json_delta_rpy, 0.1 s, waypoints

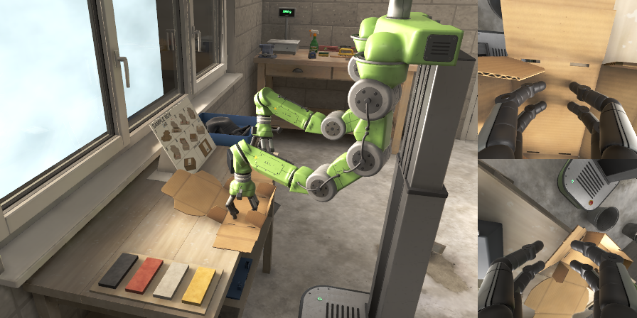R 453 -222 124, 0 28 -96, -63 75 22, 42, tips 19 -29 147, 18 29 146, -18 29 147, -18 -29 146. L 466 54 18, 0 0 -100, 100 6 0, 35, tips 19 25 147, 18 -26 147, -18 -26 147, -18 25 147. Base. Camera 190 1238 822, 22 -88 -43, -97 -24 0

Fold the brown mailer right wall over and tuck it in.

{"right": {"position": {"x": 28.8, "y": 27.8, "z": 11.0}, "rotation": {"roll": -10.7, "pitch": 2.8, "yaw": -21.6}, "grip": 0.24, "thumb": {"thumb_x": 0.0, "thumb_y": 7.0, "thumb_z": 0.0}, "index": {"index_x": 0.0, "index_y": -5.7, "index_z": 0.0}, "middle": {"middle_x": 0.0, "middle_y": -6.8, "middle_z": 0.0}, "ring": {"ring_x": 0.0, "ring_y": 6.2, "ring_z": 0.0}}, "left": {"position": {"x": -5.2, "y": 0.1, "z": -14.5}, "rotation": {"roll": -0.3, "pitch": 0.6, "yaw": 0.3}, "grip": 0.27, "thumb": {"thumb_x": 0.0, "thumb_y": -0.8, "thumb_z": -0.2}, "index": {"index_x": 0.0, "index_y": 2.0, "index_z": 1.0}, "middle": {"middle_x": 0.0, "middle_y": -1.8, "middle_z": 0.6}, "ring": {"ring_x": 0.0, "ring_y": -3.4, "ring_z": 0.0}}, "base": {"forward": 0.0, "left": 0.5, "turn_left": 0.0}}
